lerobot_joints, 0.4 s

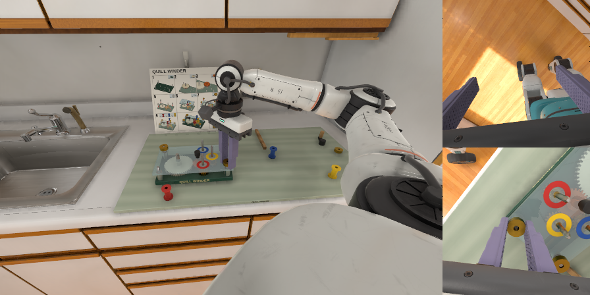R joints 86 82 -75 109 -87 101 -51, 384 -427 82, 0 0 -100, 98 -21 0, 27. L joints 142 48 -106 118 131 -97 67, 319 192 244, 0 0 -100, 0 -100 0, 128. Torso joints 384. Base. Head -51 35. Camera 125 -69 445, 51 -64 -57, -78 -62 0
{"right_j1.pos": 85.9, "right_j2.pos": 81.6, "right_j3.pos": -74.8, "right_j4.pos": 108.9, "right_j5.pos": -86.9, "right_j6.pos": 100.9, "right_j7.pos": -50.5, "right_grip.pos": 21, "left_j1.pos": 142.4, "left_j2.pos": 48.1, "left_j3.pos": -105.6, "left_j4.pos": 117.5, "left_j5.pos": 131.3, "left_j6.pos": -96.5, "left_j7.pos": 67.0, "left_grip.pos": 100, "t1.pos": 383.8, "forward.pos": 0.0, "left.pos": 0.0, "turn_left.pos": 0.0, "pan.pos": -51.4, "tilt.pos": 34.9}

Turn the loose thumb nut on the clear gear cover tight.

{"right_j1.pos": 84.2, "right_j2.pos": 81.3, "right_j3.pos": -72.9, "right_j4.pos": 108.5, "right_j5.pos": -87.0, "right_j6.pos": 101.1, "right_j7.pos": -1.3, "right_grip.pos": 0, "left_j1.pos": 142.3, "left_j2.pos": 48.1, "left_j3.pos": -105.7, "left_j4.pos": 117.4, "left_j5.pos": 131.3, "left_j6.pos": -96.5, "left_j7.pos": 66.9, "left_grip.pos": 100, "t1.pos": 383.8, "forward.pos": 0.0, "left.pos": 0.0, "turn_left.pos": 0.0, "pan.pos": -51.4, "tilt.pos": 34.9}
